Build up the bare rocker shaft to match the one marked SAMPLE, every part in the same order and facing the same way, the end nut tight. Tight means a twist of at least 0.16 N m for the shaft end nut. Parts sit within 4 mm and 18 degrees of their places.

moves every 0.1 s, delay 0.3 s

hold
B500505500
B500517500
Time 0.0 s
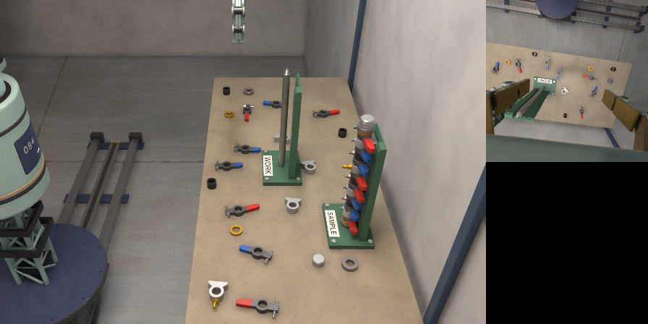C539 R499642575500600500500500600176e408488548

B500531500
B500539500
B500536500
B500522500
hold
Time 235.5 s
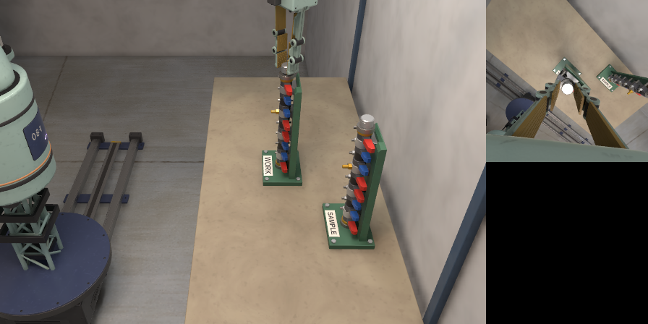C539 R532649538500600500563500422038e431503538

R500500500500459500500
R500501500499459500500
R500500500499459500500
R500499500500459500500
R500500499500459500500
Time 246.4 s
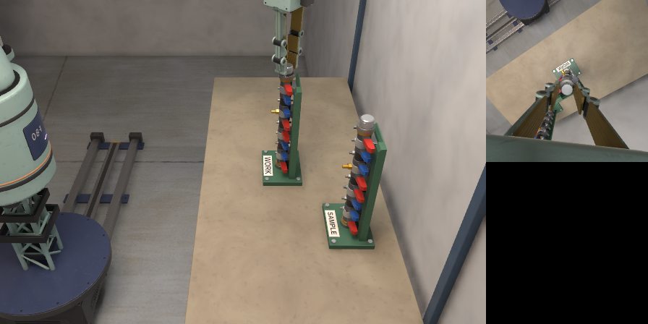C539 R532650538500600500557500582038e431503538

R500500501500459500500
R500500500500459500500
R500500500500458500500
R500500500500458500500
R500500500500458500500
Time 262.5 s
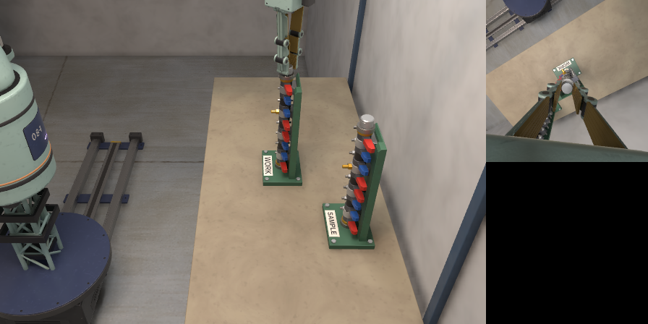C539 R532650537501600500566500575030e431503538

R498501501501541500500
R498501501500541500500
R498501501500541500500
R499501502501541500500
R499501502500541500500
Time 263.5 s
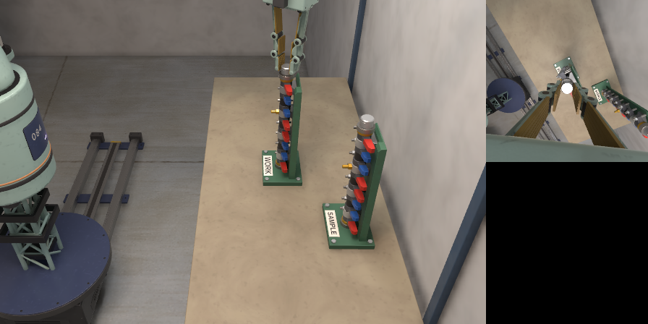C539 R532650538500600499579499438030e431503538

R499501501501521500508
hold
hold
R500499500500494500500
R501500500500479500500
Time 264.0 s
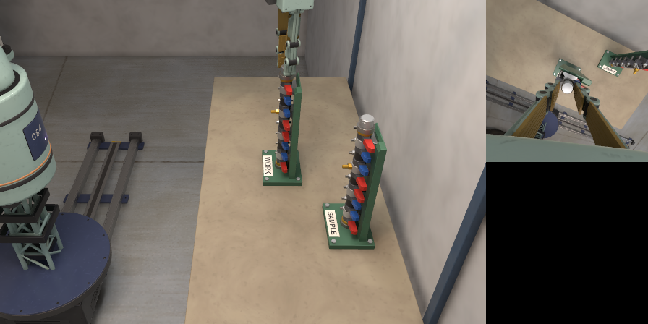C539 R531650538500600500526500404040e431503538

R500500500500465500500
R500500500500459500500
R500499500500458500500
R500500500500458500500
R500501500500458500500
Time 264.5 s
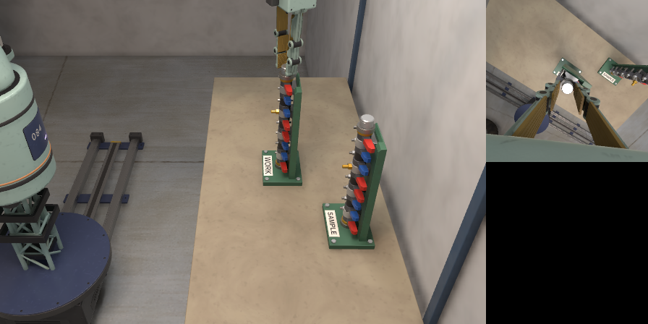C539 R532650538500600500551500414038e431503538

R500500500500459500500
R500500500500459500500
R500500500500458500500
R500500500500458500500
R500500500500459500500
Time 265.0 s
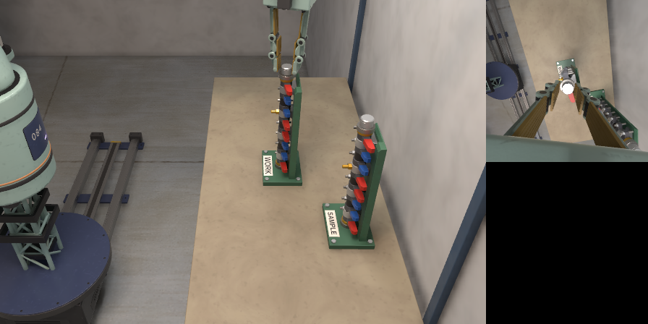C539 R531650538500600500596500473038e431503538

R500500500500459500500
R500500500500458500500
R500500500500458500500
R500500500500459500500
R500500500500459500500
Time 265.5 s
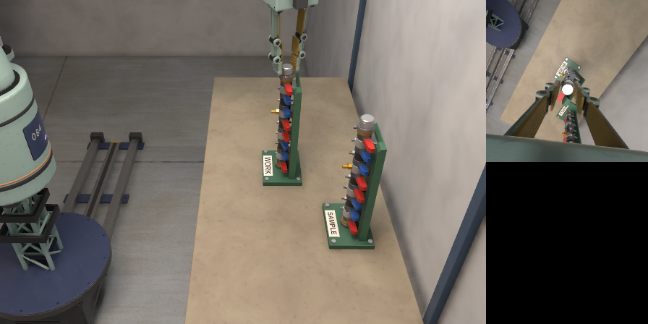C539 R531650538500600500588500548038e431503538

R500500500500458500500
R500500500500458500500
R500500500500459500500
R500500500500459500500
R500500500500466500500
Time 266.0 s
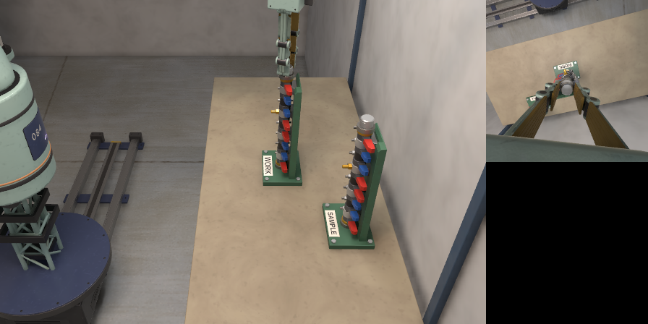C539 R531650538500600500529500596038e431503538

R500500500500482500500
hold
hold
R500500500500501500485
hold
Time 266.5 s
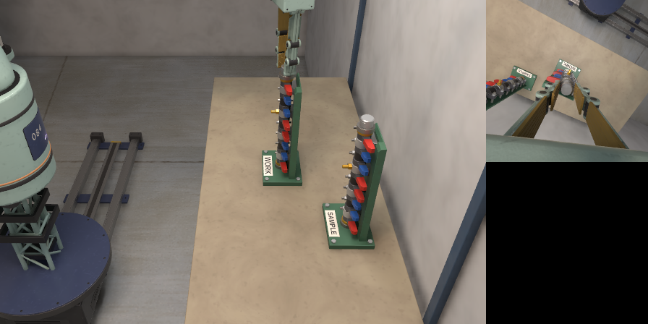C539 R531650538500600500469500595038e431503538

hold
hold
R500500501500508500500
R500500501500524500500
R500500501500537500490
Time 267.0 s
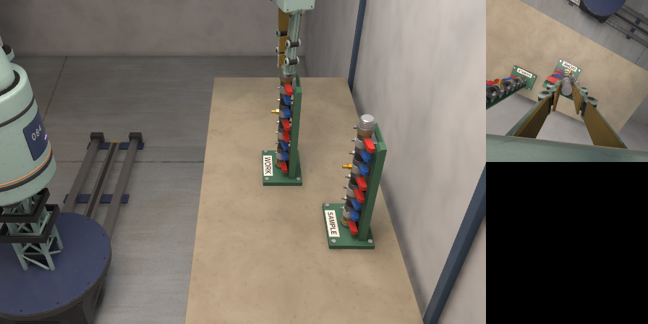C539 R531650538500600500469500595030e431503538

R500500501500542500500
R500500500500542500500
R500500500500542500500
R500500500500542500500
R500500500500542500500
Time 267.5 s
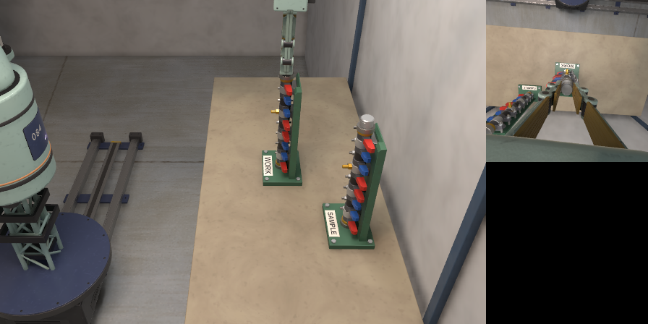C539 R531650538500600500515500599030e431503538

R500500500500542500500
R500500499500543500500
R500500499500542500500
R499500499500541500500
R499500499500538500500
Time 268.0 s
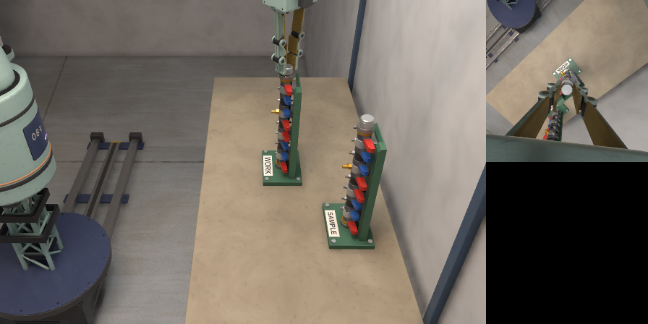C539 R532650538500600500580500560030e431503538

R499500499500533500500
R499500499500527500500
R498500499500522500500
R498500499500518500500
R498500499500515500500
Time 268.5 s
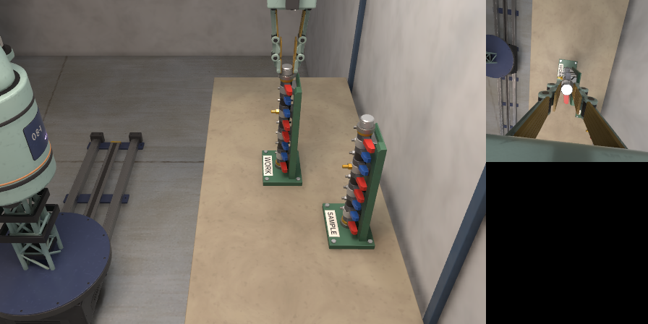C539 R532650538500600500600500494030e431503538

R498500499499513501500
R498500499499511501500
R498500499500510500500
R498500499500508500500
hold
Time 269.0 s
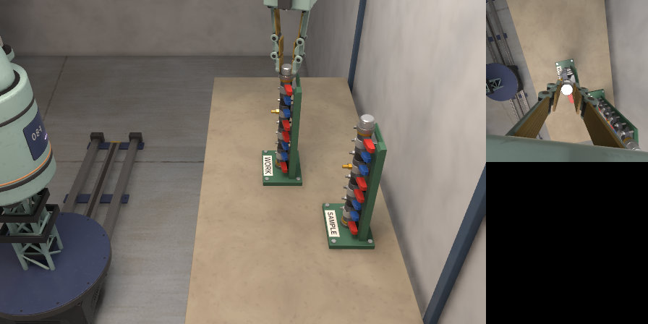C539 R532650538500600500593500463030e431503538

hold
R498500500500501501515
hold
hold
R498500500500500500500
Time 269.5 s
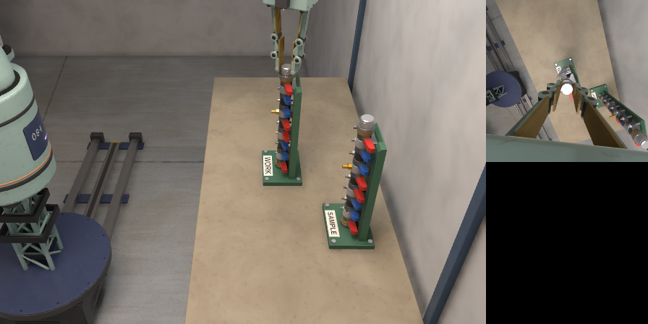C539 R532650538500600499589499454031e431503538

hold
hold
R500499500
R500494500
R500487500
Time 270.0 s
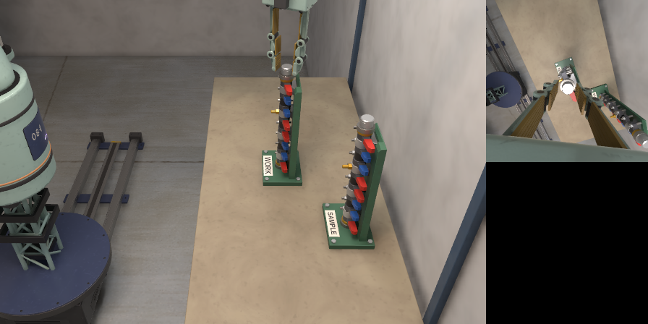C539 R531650538500600500588500453046e431503538

R499475500
R495465500
R483466500
R470474500
R458484500
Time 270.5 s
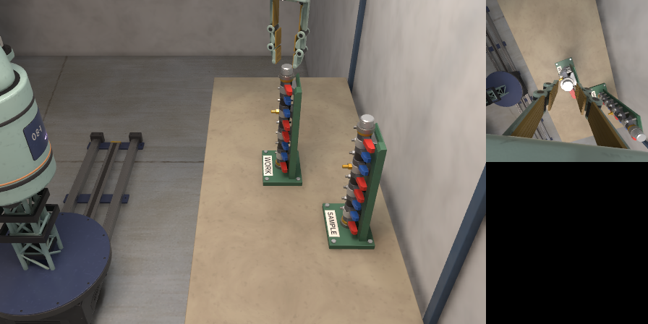C539 R531643538500600500588499453046e429501538

R452489501
R455492501
R464494501
R474496500
R482497500
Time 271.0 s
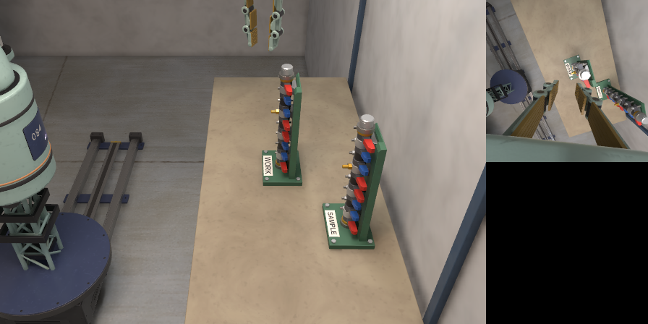C539 R513632538502600500588498453046e412488538

R490499500
R494499500
hold
hold
hold
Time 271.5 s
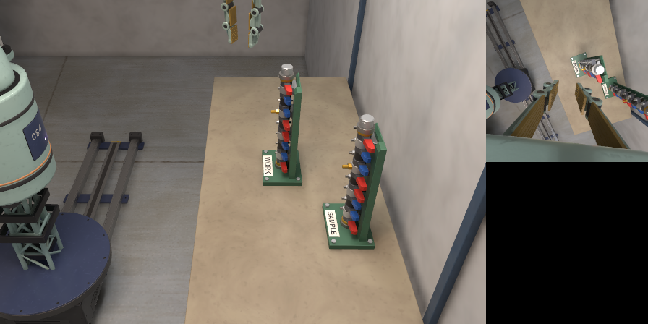C539 R502630538501600500588499453046e402481538

hold
hold
R500501500
hold
hold
hold
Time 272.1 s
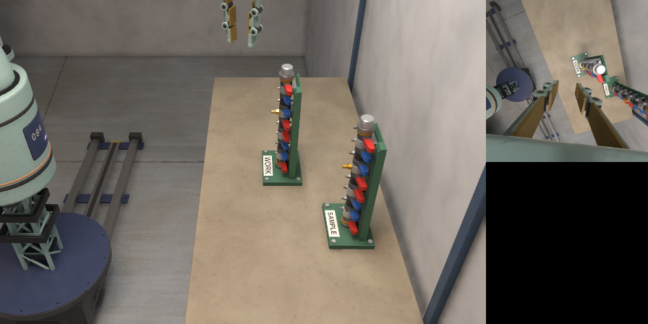C539 R502630538500600500588500453046e402482538

hold
hold
hold
hold
hold
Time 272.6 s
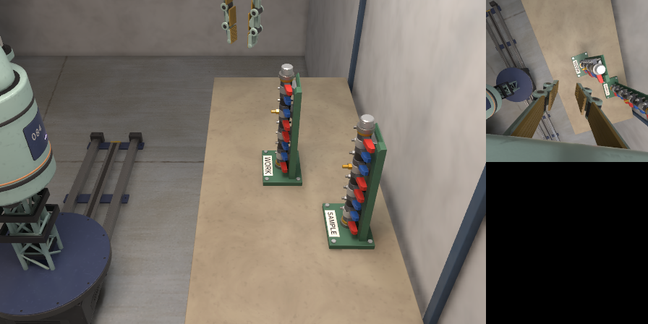C539 R502630538500600500588500453046e402482538

hold
hold
hold
hold
hold
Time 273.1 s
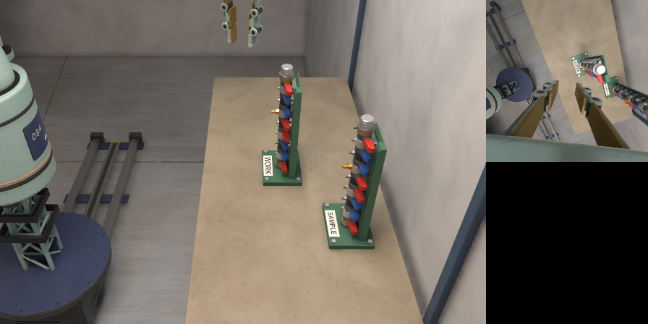C539 R502630538500600500588500453046e402482538

done
